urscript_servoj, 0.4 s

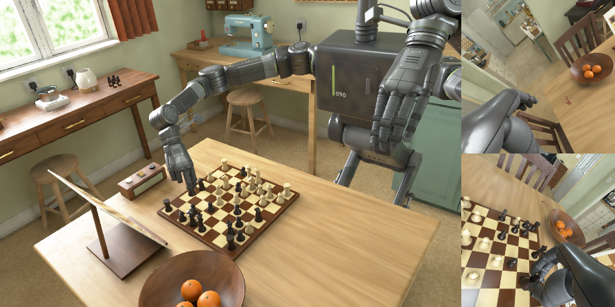R joints 84 50 -79 68 112 -65 -54, 586 -295 861, 0 0 -100, 43 90 0, 9, tips 15 34 124, 24 59 125, 6 58 125, -10 42 56, -22 42 51. L joints 106 45 -52 93 71 -108 39, 519 260 1180, 0 0 -100, -100 0 0, 96, tips 15 12 123, 21 -106 124, 4 -106 125, -13 -107 122, -28 -104 102. Torso joints 231. Base. Camera 1093 433 1496, -59 -61 -53, -66 74 -12
servoj([1.4641, 0.8807, -1.3753, 1.1826, 1.9500, -1.1404, -0.9483]) # right
rq_move(231) # right
set_thumb([0.015, 0.034, 0.124]) # right
set_index([0.024, 0.059, 0.125]) # right
set_middle([0.006, 0.058, 0.125]) # right
set_ring([-0.010, 0.042, 0.056]) # right
set_little([-0.022, 0.042, 0.051]) # right
servoj([1.8478, 0.7820, -0.9111, 1.6210, 1.2431, -1.8847, 0.6777]) # left
rq_move(0) # left
set_thumb([0.015, 0.012, 0.123]) # left
set_index([0.021, -0.106, 0.124]) # left
set_middle([0.004, -0.106, 0.125]) # left
set_ring([-0.013, -0.107, 0.122]) # left
set_little([-0.028, -0.104, 0.102]) # left
set_torso([0.231])
set_base([0.000, 0.000, 0.0000])

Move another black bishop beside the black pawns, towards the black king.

servoj([1.4348, 0.7201, -1.4075, 1.0668, 1.9573, -1.1088, -1.0345]) # right
rq_move(255) # right
set_thumb([0.016, 0.044, 0.121]) # right
set_index([0.023, 0.053, 0.123]) # right
set_middle([0.006, 0.054, 0.123]) # right
set_ring([-0.010, 0.043, 0.056]) # right
servoj([1.8507, 0.7814, -0.9101, 1.6217, 1.2442, -1.8872, 0.6787]) # left
set_base([0.000, 0.000, -0.0001])
